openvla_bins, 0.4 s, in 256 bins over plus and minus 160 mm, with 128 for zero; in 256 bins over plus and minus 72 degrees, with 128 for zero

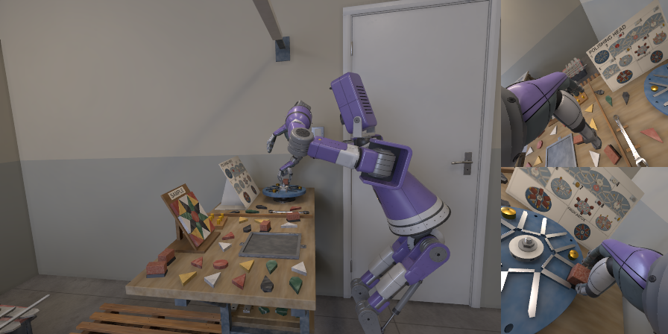R 233 94 1946, 4 99 14, -98 1 21, 28, tips 15 25 124, 24 67 125, 6 68 125, -10 43 56. L 156 -87 1477, 5 99 15, 98 -2 -21, 96, tips 15 12 123, 21 -106 124, 4 -106 125, -13 -107 122. Base. Camera 480, -5 -99 -15

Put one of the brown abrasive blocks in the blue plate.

126 129 121 128 128 128 34 128 128 128 128 128 128 128 128 128 128 128 128 128 128 128 128 128 128 255 128 128 128 128 128 128 128 128 128 128 128 128 128 128 128
